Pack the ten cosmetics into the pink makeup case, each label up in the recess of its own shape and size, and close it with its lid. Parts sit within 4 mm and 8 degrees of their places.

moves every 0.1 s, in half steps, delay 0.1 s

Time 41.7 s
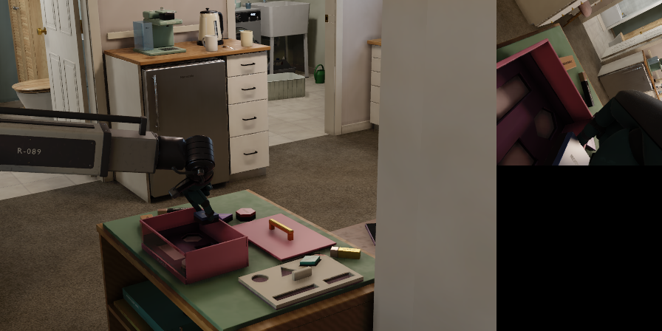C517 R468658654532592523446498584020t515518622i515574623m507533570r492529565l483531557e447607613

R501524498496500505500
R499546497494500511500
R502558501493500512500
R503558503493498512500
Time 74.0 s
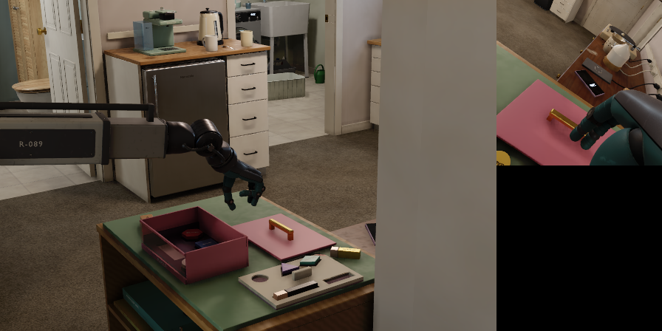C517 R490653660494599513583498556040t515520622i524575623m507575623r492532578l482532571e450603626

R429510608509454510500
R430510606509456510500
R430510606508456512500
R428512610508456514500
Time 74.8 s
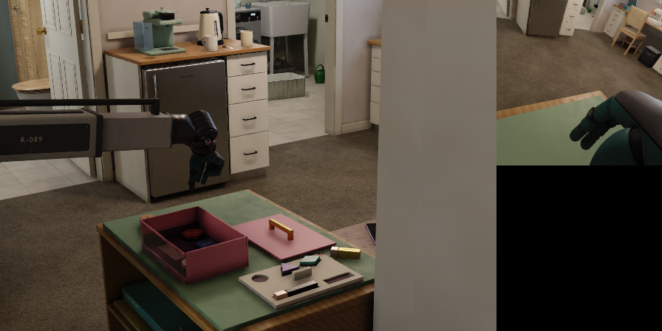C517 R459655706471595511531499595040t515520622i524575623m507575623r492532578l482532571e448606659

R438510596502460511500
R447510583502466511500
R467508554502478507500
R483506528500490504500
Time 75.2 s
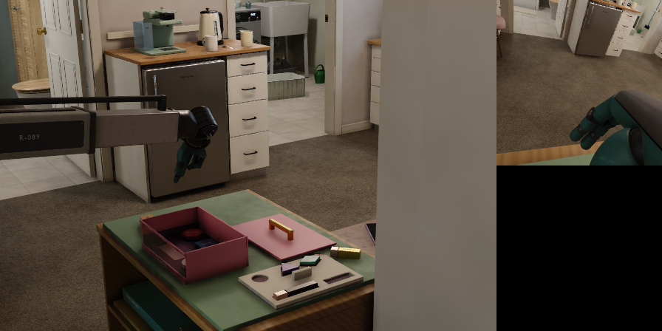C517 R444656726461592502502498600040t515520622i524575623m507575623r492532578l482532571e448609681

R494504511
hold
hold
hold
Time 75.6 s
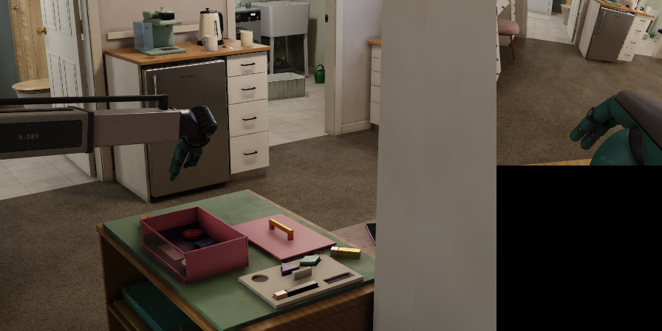C517 R442657730460592500497498600040t515520622i524575623m507575623r492532578l482532571e448610686

hold
hold
R503502497
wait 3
B500497500
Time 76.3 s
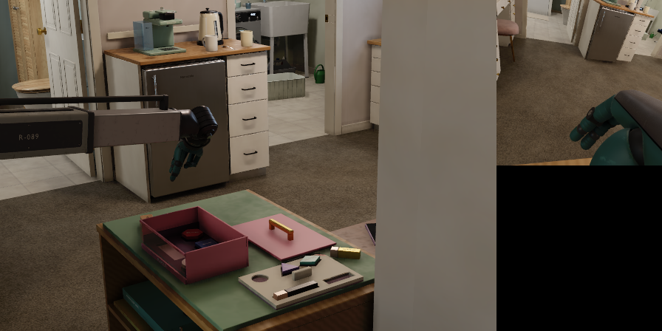C517 R442657730460592501497498600040t515520622i524575623m507575623r492532578l482532571e449610685

B499489500
B497478500
B495466500
B494456500
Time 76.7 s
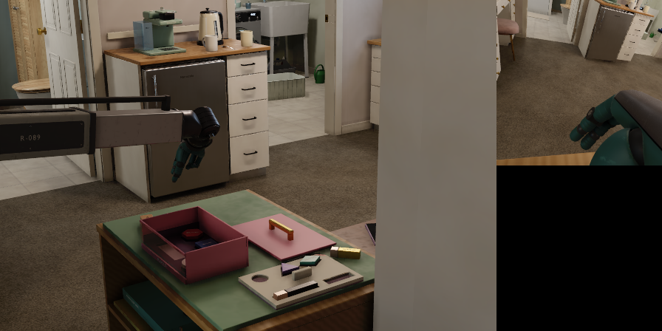C517 R445657726460592500497498600040t515520622i524575623m507575623r492532578l482532571e451610681

B493447500
B493441500
B493438500
B493437501
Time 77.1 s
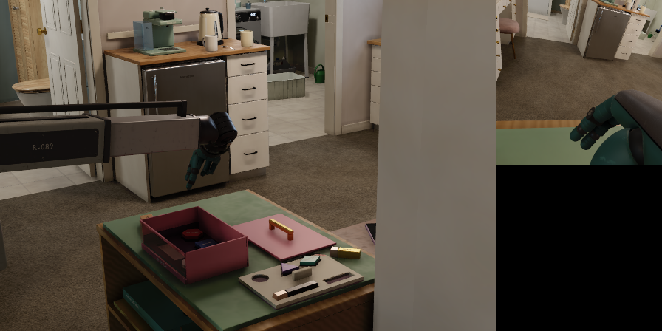C517 R458656707460592501497498600040t515520622i524575623m507575623r492532578l482532571e464610663

B492438501
B492441500
B493447500
B494456500
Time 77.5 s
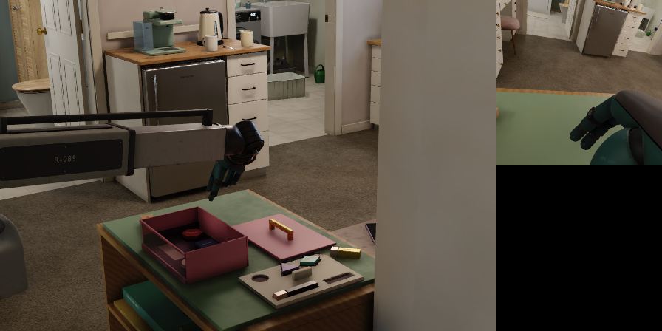C517 R474657686459591501497498600040t515520622i524575623m507575623r492532578l482532571e480610641

B495465500
B497476500
B499488500
hold
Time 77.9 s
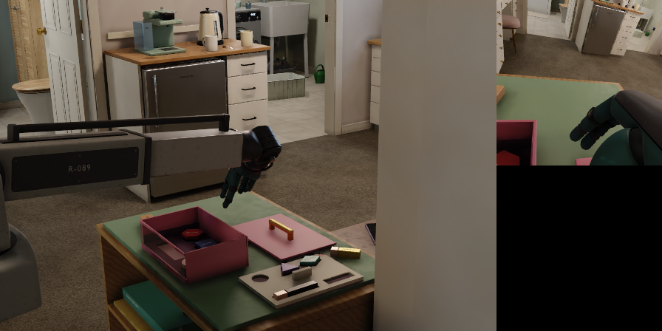C517 R483656672460591501497498600040t515520622i524575623m507575623r492532578l482532571e489610629

hold
hold
hold
R501504503i500501500
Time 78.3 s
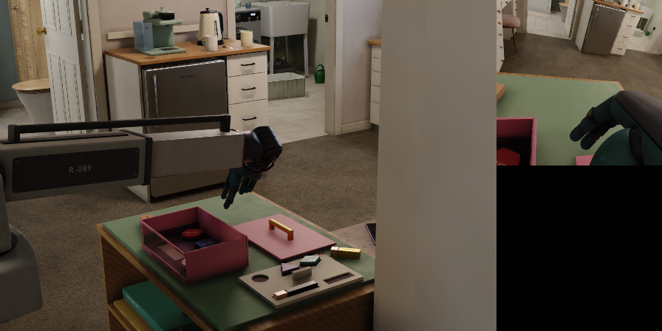C517 R483656672460592501497498600040t515520622i524575623m507575623r492532578l482532571e489610629

Rt500495501i499506500m499495498
Rt500486502i497516499m498484492
Rt500477501i494523497m499470479
Rt500477500i493522496m500469473
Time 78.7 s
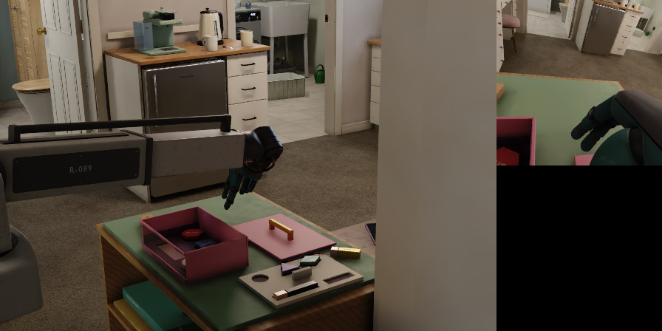C517 R483656672460591501497498600045t515515623i523581623m506570621r492532578l482532571e489610629

Rt500482498m501479478
Rm501490487
Rm501495492
Rm501497494
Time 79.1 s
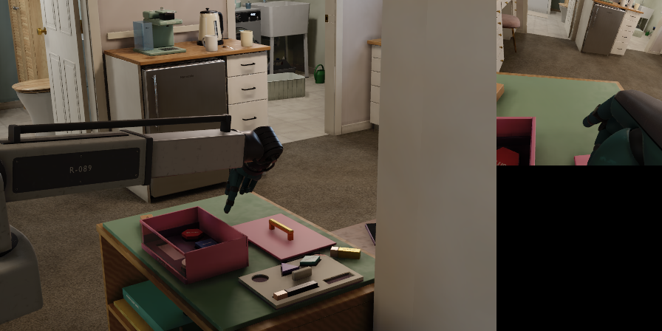C517 R483656672460591501497498600064t515491622i516603619m506539594r492532578l482532571e489610629

Rt500502500i500498501m500499495
Rt500506500i500495502
R502506501t500509500i500492502
R505510498t500511500i500490503
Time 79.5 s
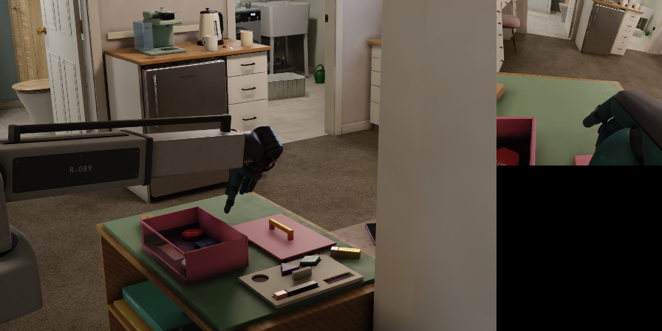C517 R483656672460591501497498600061t515492622i516601619m506537587r492532578l482532571e489610629

R505522498503500499500t500511500i499490502
R503546499t500511500
R503560499t500511500i500492501
R504550501t500509500i500491501
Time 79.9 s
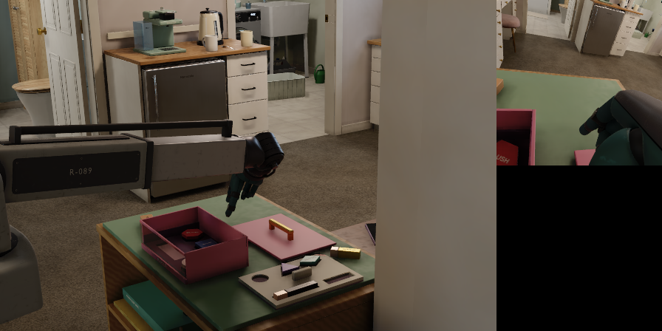C517 R484661672460592502497497600043t515505622i515590622m506537587r492532578l482532571e490615627

R501532503t500507500i500490501
R501516503t500505500
Rt500495500
R499504502t500492500i500503500
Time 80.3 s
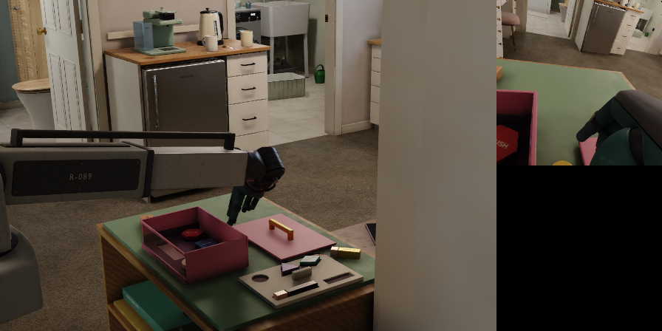C517 R484668671460592502497497600028t515515622i515580623m506537587r492532578l482532571e490621627

Rt500496500i500501500
Rt500503500i500499500
Ri500499500
R500504506t500506500
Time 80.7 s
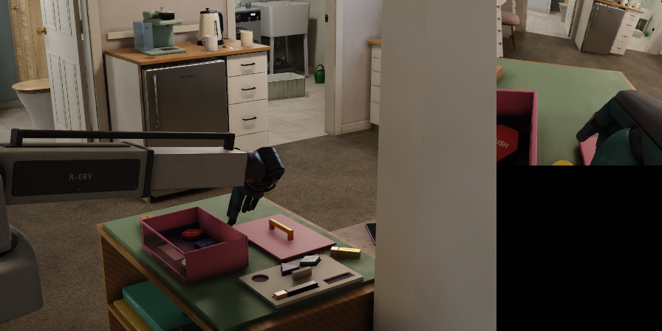C517 R484668671460592502497497600033t515510622i515580623m506537587r492532578l482532571e490621627

R498504506i499500500
Rt500504499i500499500m500499499r500499499l501500500
Rt500499500i500502500m500499500
Rt499500500i500500499
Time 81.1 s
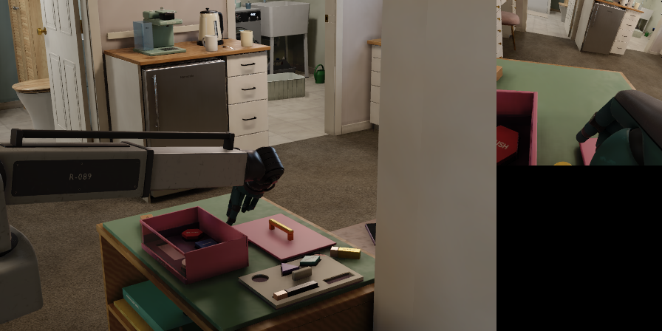C517 R484668672460592502497497600025t515517622i515579623m506536587r492531578l482532570e490621628

Rt500498500i500503500
Rt500505499i500497500m500500498r500500499l500500499
Rt500501500i500499500m500501500r499500500l500501501
R499514504t500503500i500494500m500500499r500500499l500501500
R499530504500498500500t500506499i500491499m500499497r500499497l501500498
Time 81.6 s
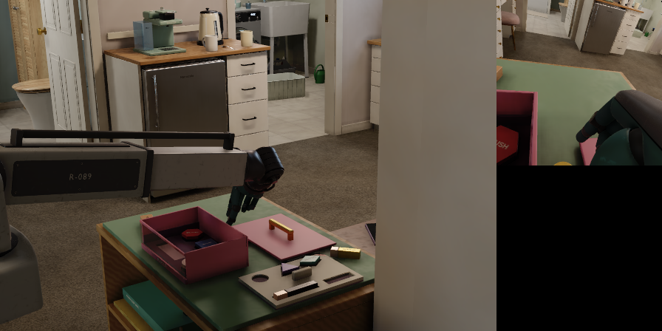C517 R484668672460592502497497600024t515518622i516579623m506536586r492531578l482532570e490621628

R499542504t500501500i499500500m500500501r500501500l501500501
R497544503t500499500i500498500m500500501r500500501
R497538503498500499500t500503500i500494500m501500500r500500499l501500500
R499530502t500501500i500496500m500501501r500500501l500500501
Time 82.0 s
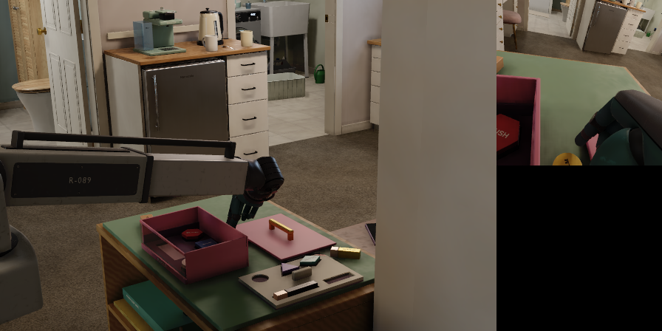C517 R483675672460592502496497600020t515520622i515575623m506536586r491531578l482532570e490627628

R501518503t500504500i500495500
Rt500500501i499500500r500500501
Rt500503499i500494499m500499500r500500499l501500500
R499504502t500508498i501490498m500498496r500499496l501500497
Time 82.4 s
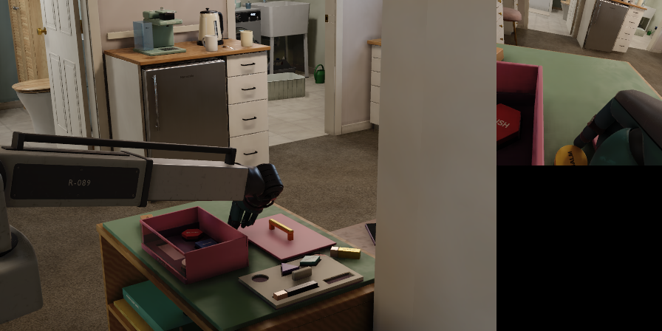C517 R483679672460592501496497600017t515522622i515571623m506537587r491531579l482532570e490630628

Rt500505499i501494499l502499496
Rt500507499m500498496r500499496
Ri501495500m500498496r500499496l501499496
R501498503m500498496r500499496l501500497
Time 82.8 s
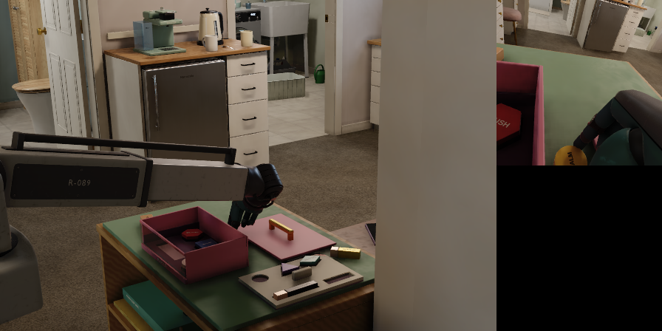C517 R483679672460592501496497600015t515522622i515568623m506535583r492530575l483531567e490630628

R501488503i501493499m500499496r500499496l501500497
R500460500t501506499m500499496r500499496l501500497
R501428496500502500500t501507499r500499496
R509406476500514500500m500499496r500499496l501500498
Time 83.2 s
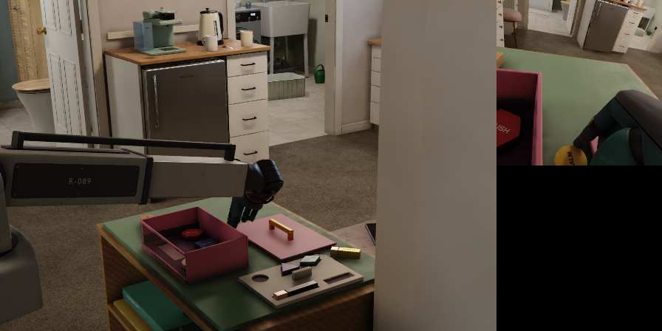C517 R483674672460592501496497600013t515522622i515569623m506533579r492529571l483531563e490626628

R518400447499526502500t501508498l501500498
R530420417499540502500i501492499m500500497r500500497
R538454395499552502500t501510498i501491499m500500497r500500497l500501498
R541482381500558500500t501510497i501489498m501500497r500500497
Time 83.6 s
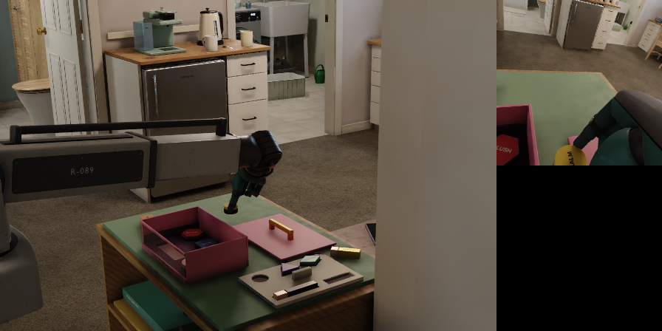C517 R487654661461592508515497599013t515523622i515569623m506532575r492528568l483530560e487608614

R540498378498560499500t501511497i501487498m501500497r500500497l500500498
R541522376497562501500t501512497m500500497r500500497
R543550377497562501500l501500499
R539576387498556499500r499500498
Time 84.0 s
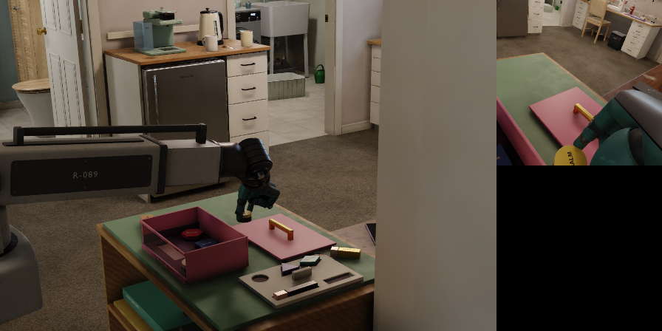C517 R496652635468591524557498582012t515523622i515568623m507532571r492529565l483531557e478606586

R534594400498550499500
R525584428498536499500
R515556461498520499500
R506532483498510499500
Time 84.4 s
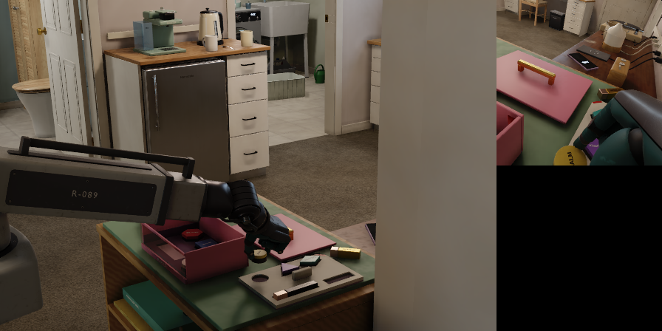C517 R503668614478591535582498557012t515523622i515568623m507532570r492528564l483531557e472619568

hold
hold
R499506502500500500500
R498514499509502505500
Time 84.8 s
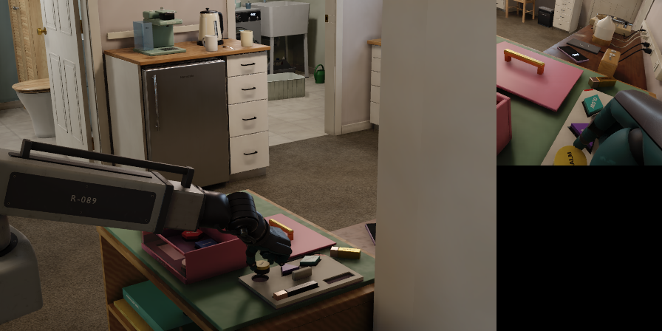C517 R504672611479591535584498554012t515523622i515568623m507532570r492528564l483531557e472622567

R495520496517502511500
R497520497514502508500
R500520500t501509498i502491499
R502516501498500499500t500503500i500497500l501500500
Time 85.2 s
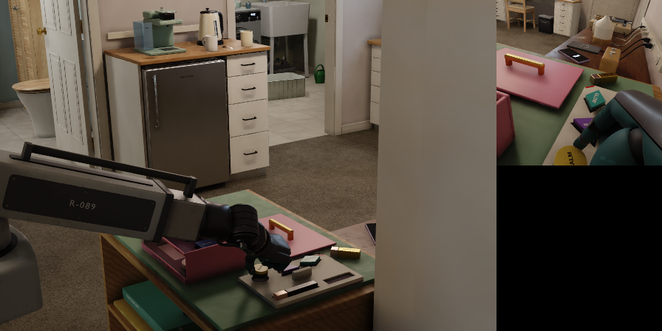C517 R503675611476587543585498552012t515523622i515568623m507532570r492528564l483531557e472626563

R500512500494500498500t500499500i500501500r501500500l501500500
R499510504488500493500r500500501l500500501
R497510507483500489500i500501500r499500500l500500501
R498506506486500491500t500499500i500501500r499500500l499500500
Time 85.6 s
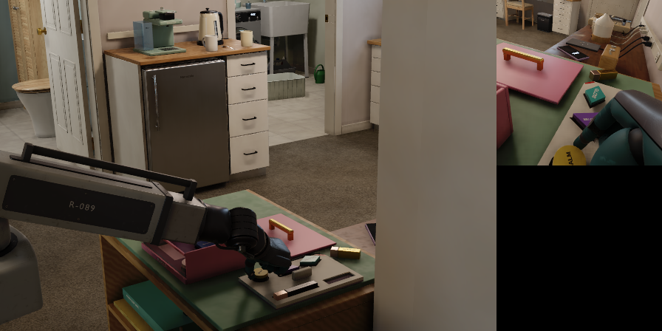C517 R504677610478589540585498552015t515521622i515569623m507532570r492528565l483531557e472627565

R497504503t500497500i500503500l500500499
Rt500494500i500508500m500500504r500500503l501500503
Rt500495500m500501507r500501506l501500504
Rt500498500m500502512l500501509
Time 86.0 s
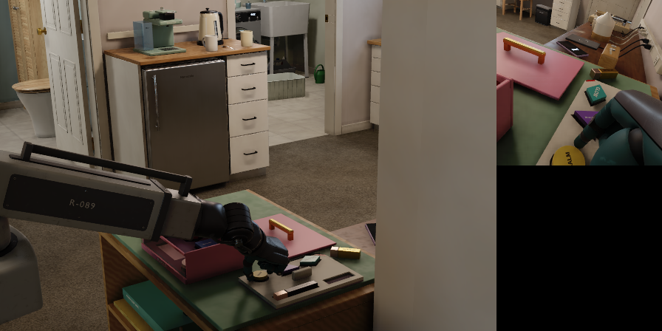C517 R503678611481592534585497553019t515518622i515572623m507532571r492528565l482531557e470626567

Rt500501500l500500505
R499502502t500502500m500502506r500502505l500501508
R499494502t500502500i500499500m499502504r500502505l500501506
R501484503m499502505r500502506l500502506
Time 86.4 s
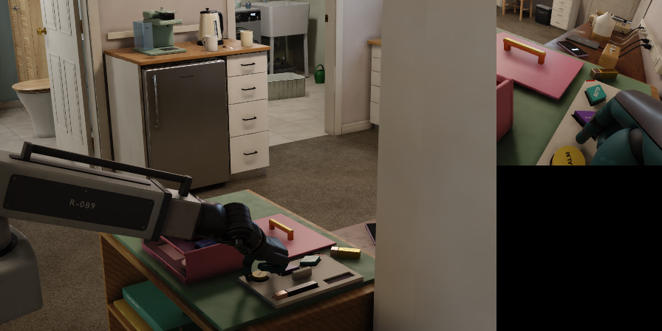C517 R503678610481592534585497553024t515517622i515578623m507534582r492530572l482531564e470626567

R507470509496496499500t500504500i500495500l500501504
R519462518491492495500t500503500
R538470536483482487500t500504500i500495500
R555486551476474480500t500503500
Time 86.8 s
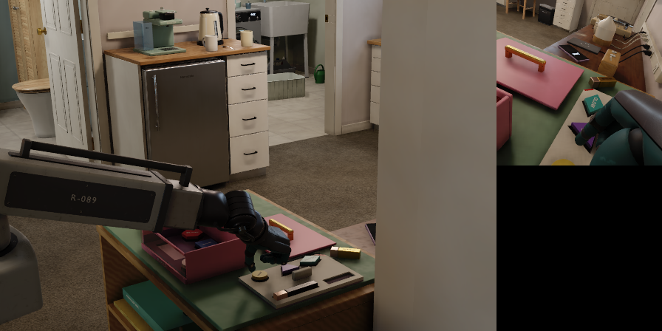C517 R505671612482593531583498555020t515520622i515574623m506536587r492532578l482532570e471620569

R571496566470466473500t500504500
R579500573468462466500t500504499i500494499m500500499r500499499l500500499
R581502574469460463500t499500500i500499500m501500500r500500499l500501500
R579502573473460460500t500501500
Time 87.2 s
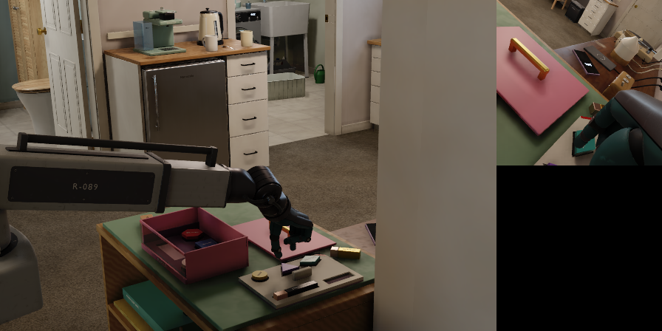C517 R520669624496600507567497574014t515524622i515571623m506536587r492532579l482532570e485616586

R579504573475460458500l500500501
R577506568478462457500
R569506561483468459500m499500500
R554504549489474466500
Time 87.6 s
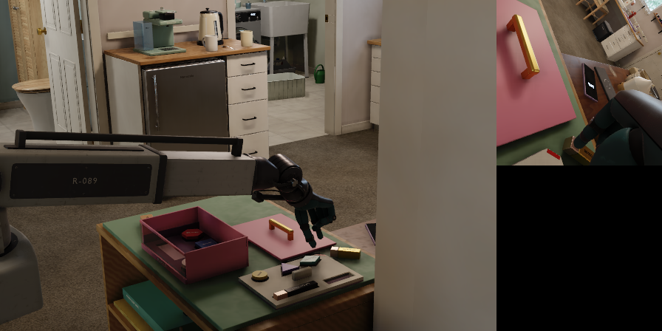C517 R539669638526596491541497591014t515524622i515571623m507536587r492532578l481532571e497617603

R533504530495482479500
R516504515498490489500
R506504507
hold
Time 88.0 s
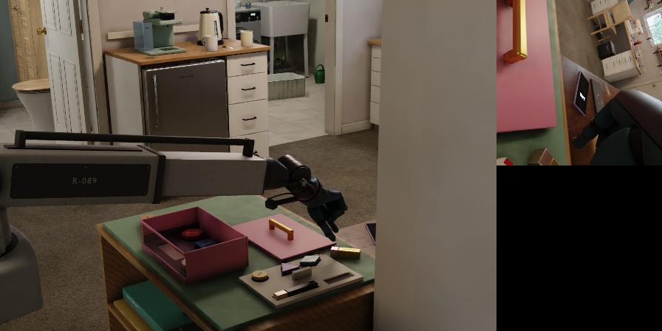C517 R548669645544590491527497596014t515525622i515571623m506536587r492532578l481532571e501619609

hold
hold
R506522500
R511538498t500501500i500498500
R511544498t500504499i500495499m500500499r500499499l501500500
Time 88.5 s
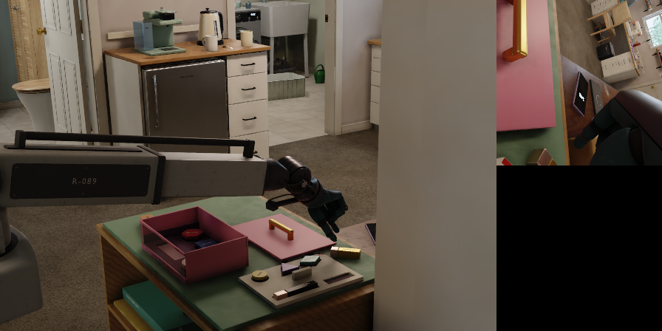C517 R548670645544589491527496596014t515525622i515571623m506536587r492532578l481532571e502621609

R511542500t500501500i500498500m501500500r499500500
R506532500500502500500t500504500i500496499
R502524501i500498500
R501514503t500504501i500497500
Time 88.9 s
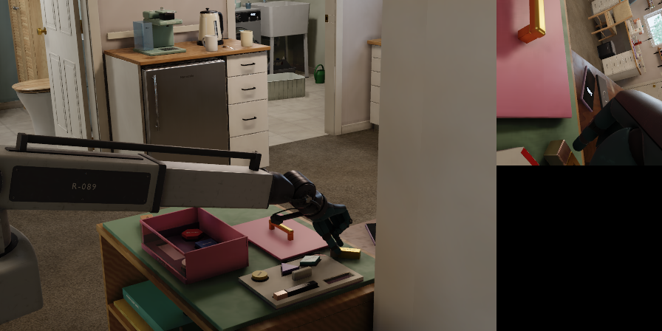C517 R551678644544589491527496596010t515527622i515567623m507536587r491532578l482532570e504628609

Rt500504500i500499500m499500500
Rt500504500i500497500
Rt500505500i501496500
Rt499500500i500499500
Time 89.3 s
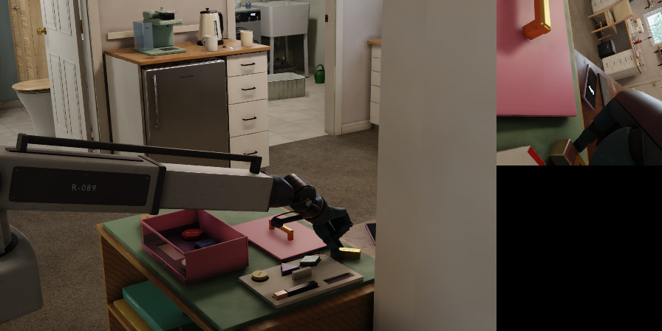C517 R551680644544589491527496596004t515531622i515565623m506536587r491532578l482532570e504629609

Rt500504498i500496499m500500499r500499499
R499502502t501509496i501491498m501499496r501499496l501500497
R499494502t502513495i502488497m501498496l502499496
R500484500500498500500m501498496r500499496
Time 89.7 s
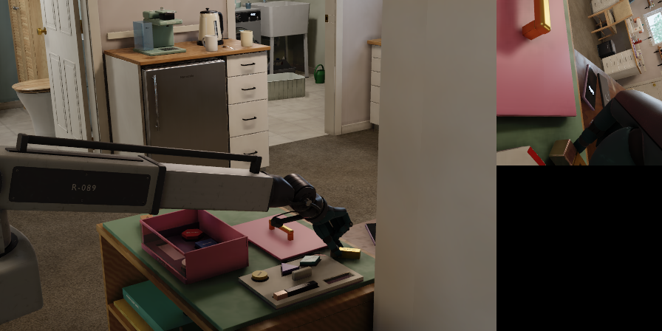C517 R551680644544589491527496596002t515532622i516563622m506536586r491531578l482532570e504629609

R496474488500490500500t501511497m500498496r500499496l502500496
R493472469499480502500m500498496r500499496l502499496
R488484437499462502500m500499496r500499496
R484498413499446502500t501511496m500499496r500499496l501499496
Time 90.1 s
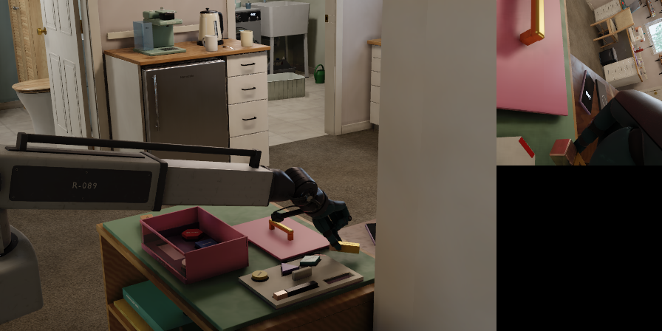C517 R550674641544589494520496598001t515532622i516563622m507534580r492530573l483531564e505624604

R482502397500438500500m500499496r500499496
R481504392500432500500m500499496r500499496l500500497
R482504403499438502500m500499496r500499496l500500498
R487504418499448502500
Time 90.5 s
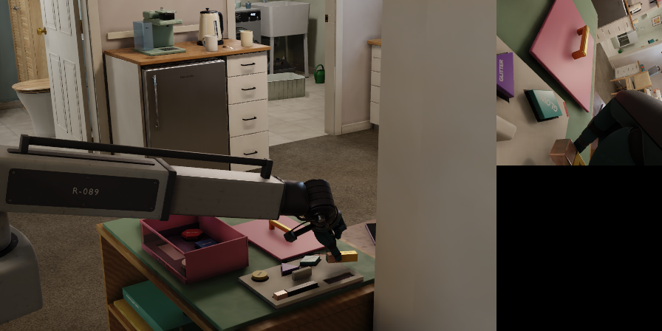C517 R546673620543589514476496597000t515533621i516563622m507532576r492529569l484530560e512623579

R491504445499464502500m500500496r500500496l500501498
R496506473497480501500
R499506491
R501504498m500500498r500500497
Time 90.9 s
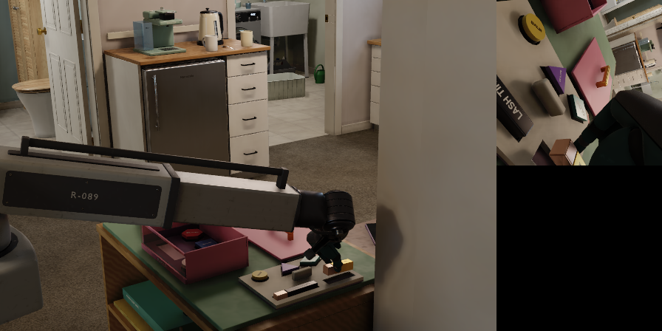C517 R543673608537589526449496586000t515533621i516563622m507532572r492528566l483531557e518623567

R499504502499500502500
hold
R501504503499500502500
R504506501495498507500
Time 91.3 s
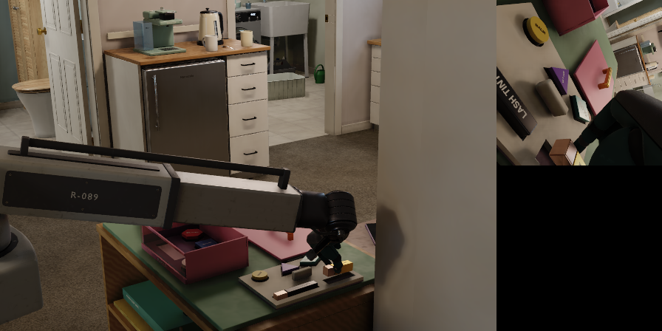C517 R543673607537589526449496586000t515533621i516563622m507532570r492528564l483531557e518623566

R504508501494494510500
R503512503495496509500
R501516503t502508497i501492498
R501518503501500498500t500503499i500497499r500500499
